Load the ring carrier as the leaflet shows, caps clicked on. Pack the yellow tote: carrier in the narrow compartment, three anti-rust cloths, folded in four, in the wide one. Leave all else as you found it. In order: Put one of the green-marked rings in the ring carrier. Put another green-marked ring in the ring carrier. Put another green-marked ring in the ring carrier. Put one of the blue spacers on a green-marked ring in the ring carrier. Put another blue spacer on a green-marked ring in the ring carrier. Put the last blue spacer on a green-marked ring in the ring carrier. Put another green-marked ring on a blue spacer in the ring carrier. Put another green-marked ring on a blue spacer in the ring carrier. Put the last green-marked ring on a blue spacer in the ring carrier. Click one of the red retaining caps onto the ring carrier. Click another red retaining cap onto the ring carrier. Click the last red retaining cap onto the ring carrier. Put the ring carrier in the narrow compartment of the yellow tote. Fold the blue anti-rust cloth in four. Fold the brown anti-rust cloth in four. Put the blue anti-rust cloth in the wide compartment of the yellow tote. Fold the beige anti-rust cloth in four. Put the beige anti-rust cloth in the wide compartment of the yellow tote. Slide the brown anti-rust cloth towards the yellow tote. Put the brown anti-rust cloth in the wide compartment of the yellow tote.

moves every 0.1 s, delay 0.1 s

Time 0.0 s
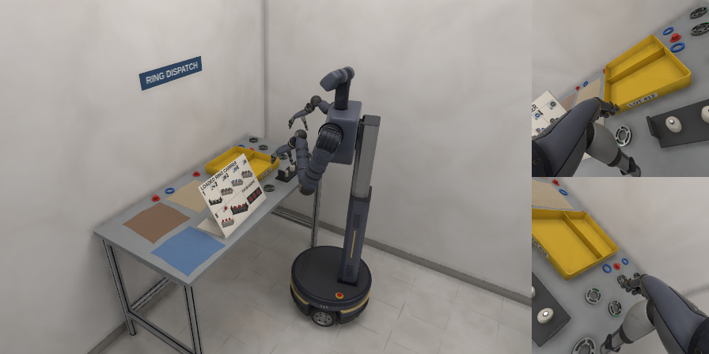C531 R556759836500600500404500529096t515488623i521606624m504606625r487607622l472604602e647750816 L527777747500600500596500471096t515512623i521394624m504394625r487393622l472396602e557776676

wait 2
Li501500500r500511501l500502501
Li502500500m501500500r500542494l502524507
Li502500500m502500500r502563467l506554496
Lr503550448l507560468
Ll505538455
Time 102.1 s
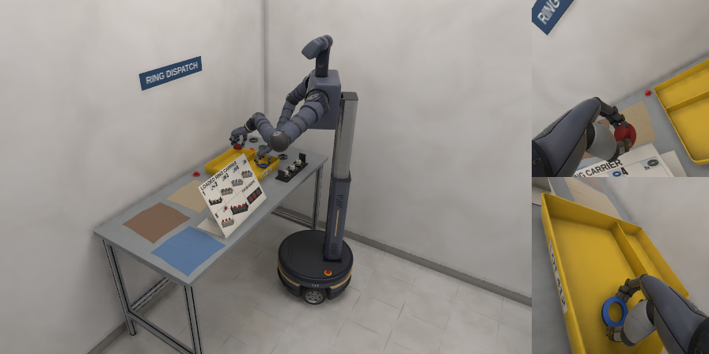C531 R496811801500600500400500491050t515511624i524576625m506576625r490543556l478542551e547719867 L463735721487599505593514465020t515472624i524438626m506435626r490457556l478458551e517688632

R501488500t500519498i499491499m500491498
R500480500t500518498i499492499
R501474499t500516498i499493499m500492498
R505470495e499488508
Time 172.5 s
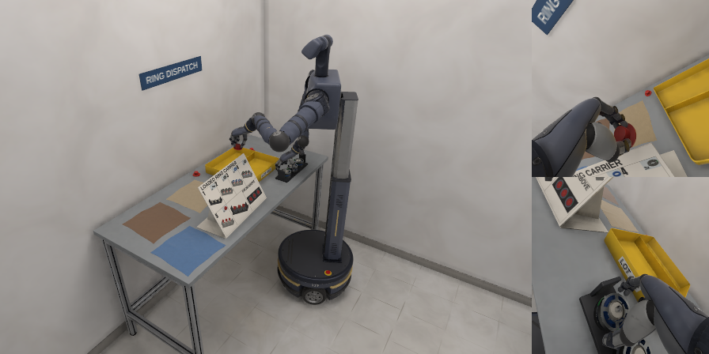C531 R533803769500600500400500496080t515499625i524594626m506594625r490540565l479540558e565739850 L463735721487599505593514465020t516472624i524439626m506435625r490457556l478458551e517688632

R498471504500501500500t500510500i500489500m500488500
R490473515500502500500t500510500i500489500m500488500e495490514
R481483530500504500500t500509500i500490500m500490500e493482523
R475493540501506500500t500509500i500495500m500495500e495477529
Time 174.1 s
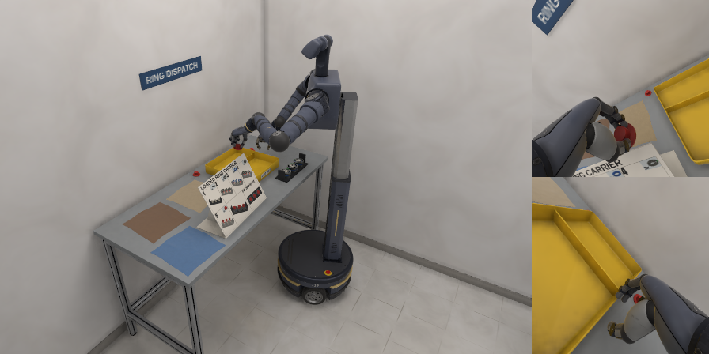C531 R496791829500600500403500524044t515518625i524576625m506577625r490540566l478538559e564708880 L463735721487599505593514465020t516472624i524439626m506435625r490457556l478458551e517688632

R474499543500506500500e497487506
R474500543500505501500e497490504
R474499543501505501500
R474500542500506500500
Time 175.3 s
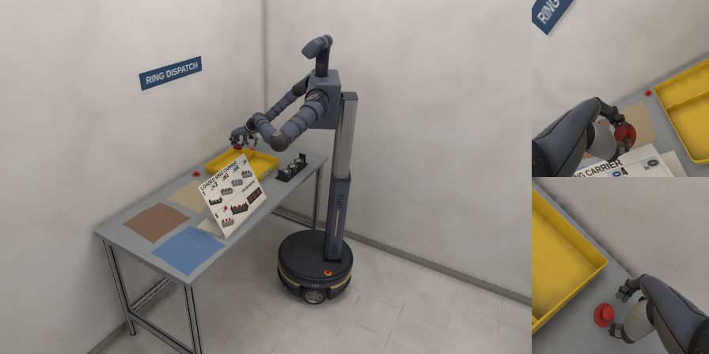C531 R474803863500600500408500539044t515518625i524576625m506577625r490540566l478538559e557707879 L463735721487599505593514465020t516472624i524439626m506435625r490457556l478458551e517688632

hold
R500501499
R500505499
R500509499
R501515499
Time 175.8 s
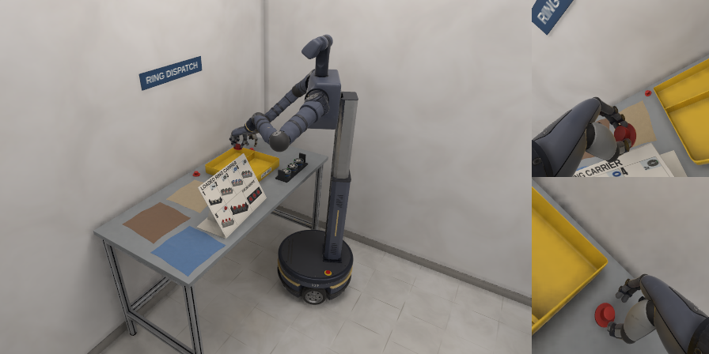C531 R474804863500600500408500539044t515518625i524576625m506577625r490540566l478538559e557708879 L463735721487599505593514465020t516472624i524439626m506435625r490457556l478458551e517688632

R501519499
R500517499501500501500e495509493
R500511499
R500505499
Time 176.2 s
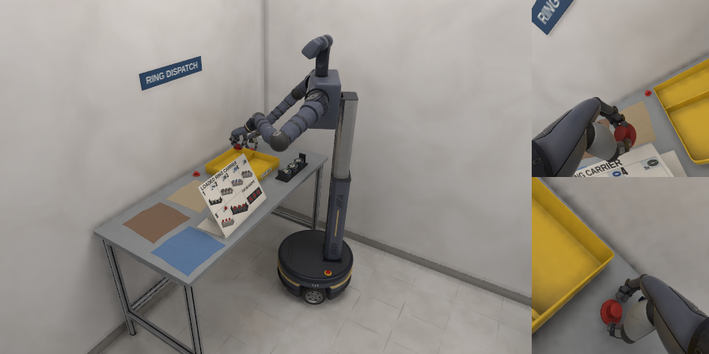C531 R474811863500600500408500539044t515518625i524576625m506577625r490540566l478538559e556712876 L463735721487599505593514465020t516472624i524439626m506435625r490457556l478458551e517688632

hold
hold
hold
Rt500510500i500492500m500492500
Rt500513500i500488500m500488500
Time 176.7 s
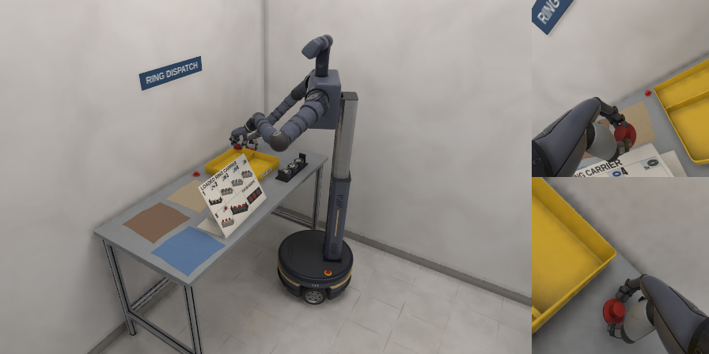C531 R474812862499600501408499540044t515518625i524576625m506577625r490540566l478538559e555713875 L463735721487599505593514465020t516472624i524439626m506435625r490457556l478458551e517688632

Rt500513500i500488500m500488500
Rt500512500i500488500m500488500
Rt500504498i500499499m500499499
Rt501508497i499499499m500498498r500500498l501501498
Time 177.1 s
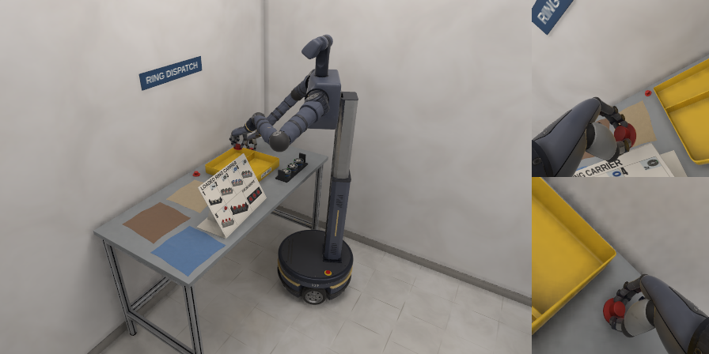C531 R474812862499600501408499540022t515528626i524565626m506565626r490540566l478538559e555713875 L463735721487599505593514465020t516472624i524439626m506435625r490457556l478458551e517688632

Rt502510496i499499498r500500497
Rt501515497i499491499m499491498r500500497l501500497
R500500500t501515497i499489498r500500497l500500497
Rt501515496m500490497r500500497
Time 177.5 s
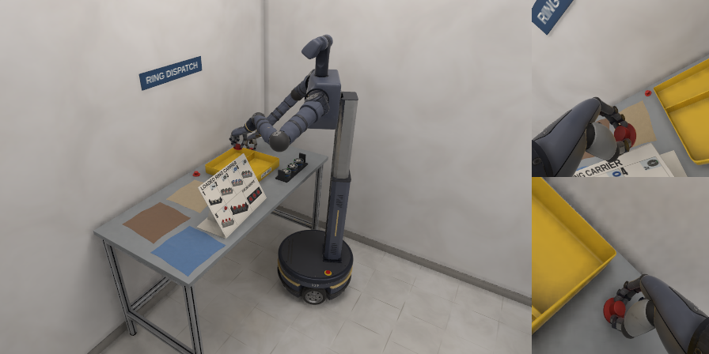C531 R474812863499600501408499540021t515530624i524566625m506565625r490540564l479539557e555713875 L463735721487599505593514465020t516472624i524439626m506435625r490457556l478458551e517688632

Rt501517495r500500497l500501498
R500497500t502519494i498490497m500491496r500501497l500501498
R500491500
R501480500t502521493i498489496m499490496r500501498l500501498
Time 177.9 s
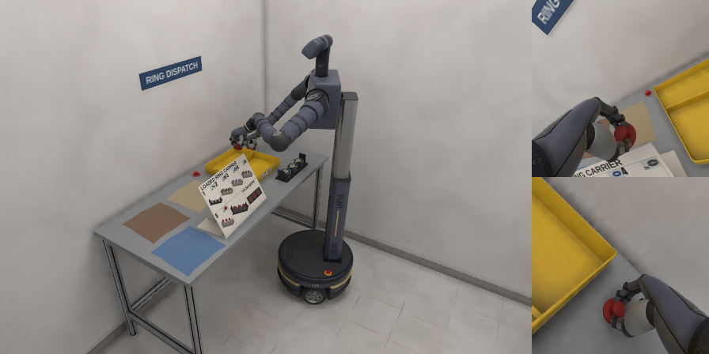C531 R474812862499600501408499540020t515529625i524564626m507564626r490541560l479540554e555712875 L463735721487599505593514465020t516472624i524439626m506435625r490457556l478458551e517688632

R502469499t502522493i498488496r500501498
R506463495
R513461490500498500500
R524470484500496500500t502523493m500489496r499501498l500501499
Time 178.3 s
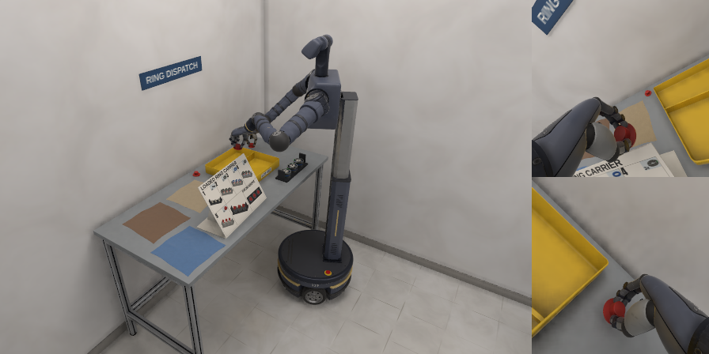C531 R475800862499600501408499540019t515529625i524564626m506564626r490542558l478541552e558706880 L463735721487599505593514465020t516472624i524439626m506435625r490457556l478458551e517688632

R534485477500494500500
R540497473499492499500
R541500471499492499500
R541501471500492500500e513493504
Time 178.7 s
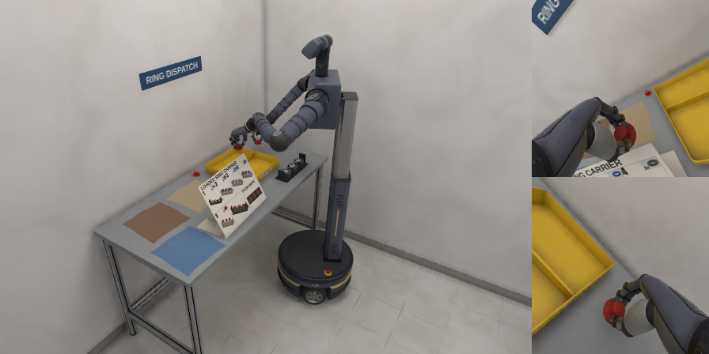C531 R489792853499600501405499532019t515530625i524564626m506564626r490543556l478542551e567699885 L463735721487599505593514465020t516472624i524439626m506435625r490457556l478458551e517688632

R541501471500492500500
R541500471499492499500
R542500472500492499500
R542501471500492500500
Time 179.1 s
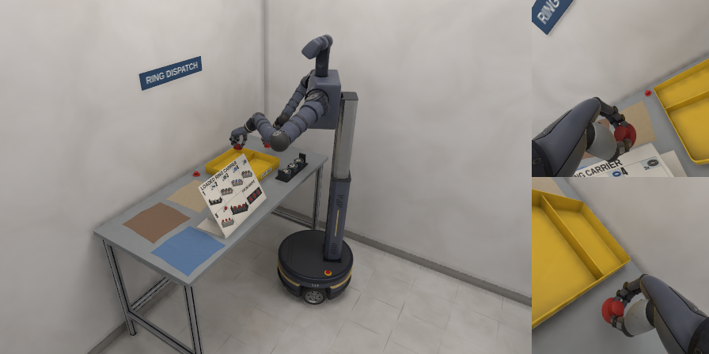C531 R506792840499600501402499520018t515530625i524565626m506562625r489543556l478542551e573697886 L463735721487599505593514465020t516472624i524439626m506435625r490457556l478458551e517688632

R541501471500492500500m500492496
R541501472499493499500
R541501471499493499500
R541500471500492500500
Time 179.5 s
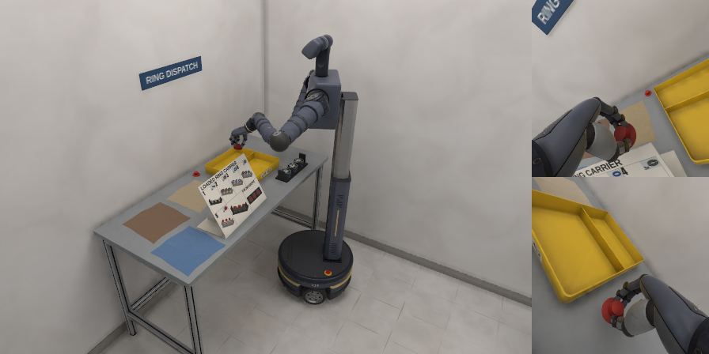C531 R524792828499600500400499509018t515530625i524565626m506562625r489543556l478542551e578697886 L463735721487599505593514465020t516472624i524439626m506435625r490457556l478458551e517688632

R541500471500492500500e506509496
R541500471500492500500
R541500471500492500500
R539502473500493499500t504522492m499494497
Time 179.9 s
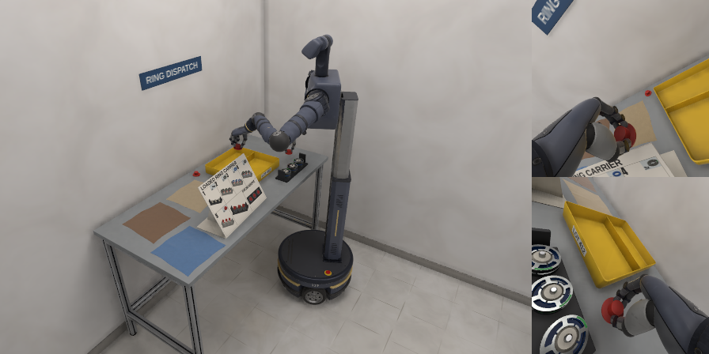C531 R542792816499600500400499497018t514530625i524565626m507561625r489543556l478542551e581701884 L463735721487599505593514465020t516472624i524439626m506435625r490457556l478458551e517688632

R534504477500494499500t503516495i498490497m500496499
R523507484500495500500
R511511493
R503511498
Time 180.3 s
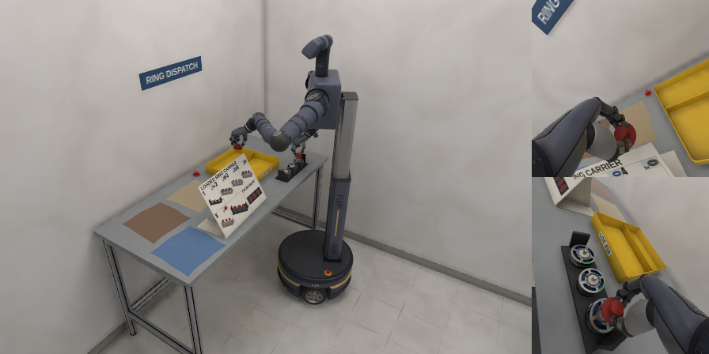C531 R556793806499600501401499488018t514530625i524565626m506561625r489543556l478542551e586708881 L463735721487599505593514465020t516472624i524439626m506435625r490457556l478458551e517688632

R499506500499500499500
hold
hold
hold
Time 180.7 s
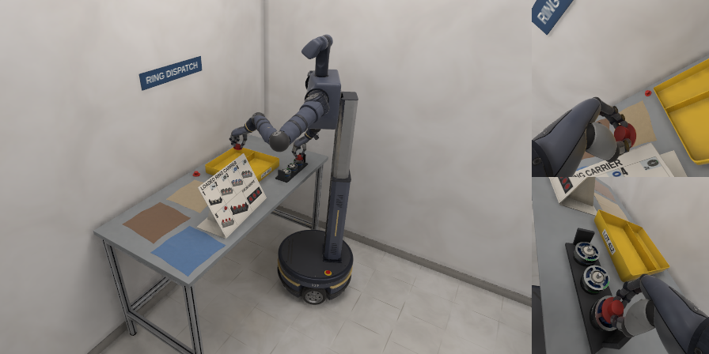C531 R557796806500600500401500488018t514530625i524565626m507561625r489543556l478542551e586709880 L463735721487599505593514465020t516472624i524439626m506435625r490457556l478458551e517688632

R500500500
R500502501
R499503502
R499503502 Lt499487496i499505498m500505498
R499503502t504516495i498488497m500496499
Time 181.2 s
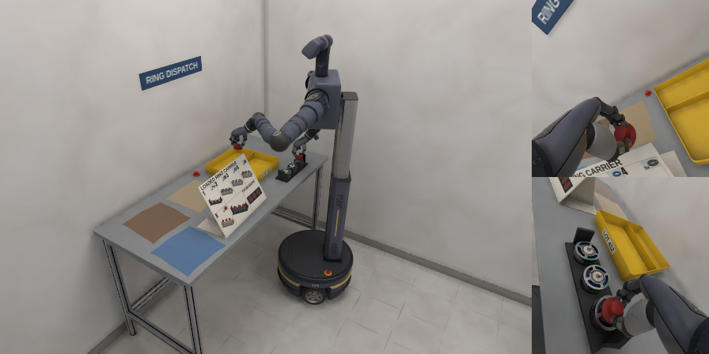C531 R557797806500600500401500488018t514530625i524565626m507561625r489543556l478542551e586709880 L463735721487599505593514465020t516472624i524439626m506435625r490457556l478458551e517688632

R500503501
R500503500
R500503500 Lt502488497m499507498
R500503500
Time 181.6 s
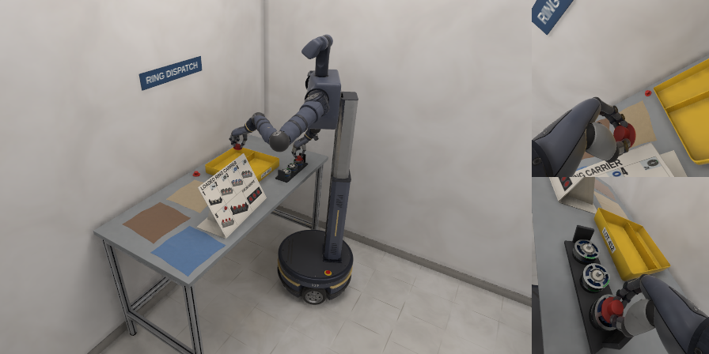C531 R556798806500600500401500488018t516530625i525566626m507561625r489543556l478542551e586709880 L463735721487599505593514465020t514471624i524438625m507434626r490457556l478458551e517688632

R500502500
R500502500
R500503500
R500503500
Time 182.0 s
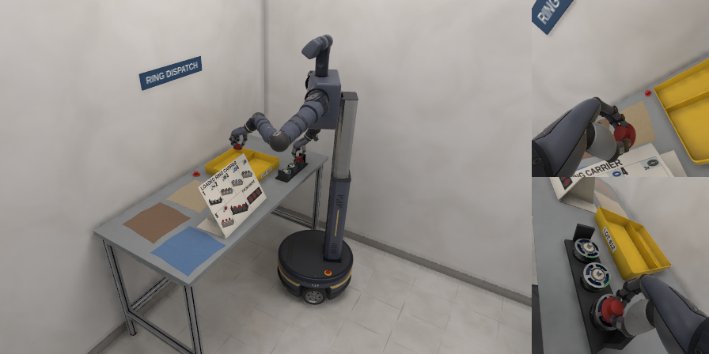C531 R556799807500600500401500488018t516530625i525566626m507561625r489543556l478542551e586710880 L463735721487599505593514465020t515472624i524439625m506435626r490457556l478458551e517688632

R500503499
R501503500t502517495
R500500500t503521494i497487496m499495498
Rt503521493i497486495m499494497
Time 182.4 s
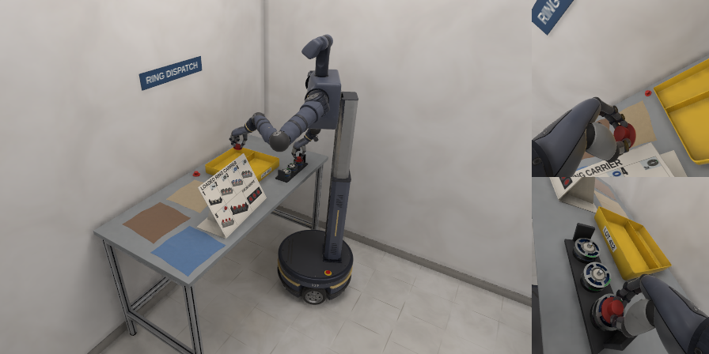C531 R556800806500600500401500488018t515530625i525565626m507561626r489543556l478542551e586710879 L463735721487599505593514465020t515472624i524439625m506435626r490457556l478458551e517688632

hold
Rt503521493m500495498
hold
hold
Rt502518495i498486496m500497499
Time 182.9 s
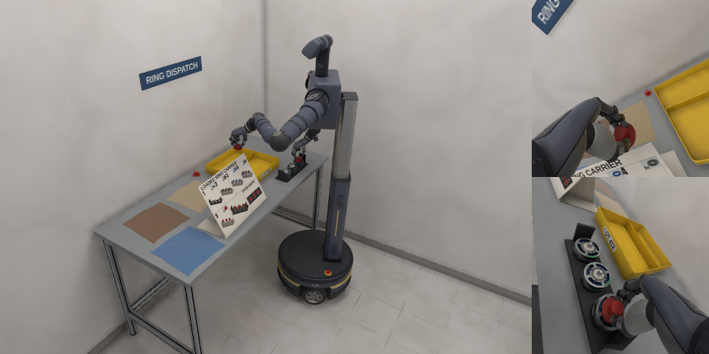C531 R556800806500600500401500488018t515530625i524566626m506561625r489543556l478542551e586710879 L463735721487599505593514465020t515472624i524439625m506435626r490457556l478458551e517688632

R501503500t502516495i498487496
R501505500
R501507500t503518494
R500507500t503520494i498486496m500495498
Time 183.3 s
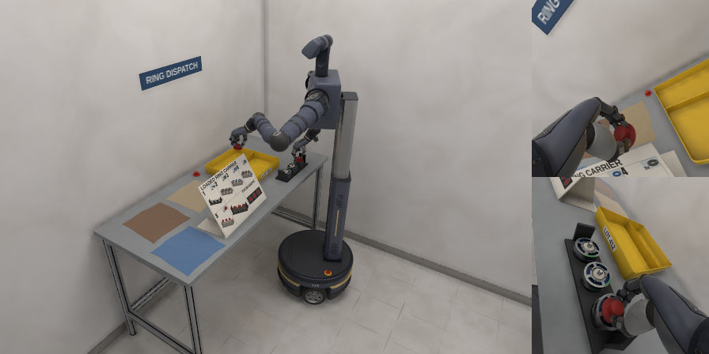C531 R556800806500600500401500488018t515530625i524566626m506561625r489543556l478542551e586710879 L463735721487599505593514465020t515472624i524439625m506435626r490457556l478458551e517688632

R501508500t502522493i498487497m500491496
hold
Rm500492496
R501508500501500500500
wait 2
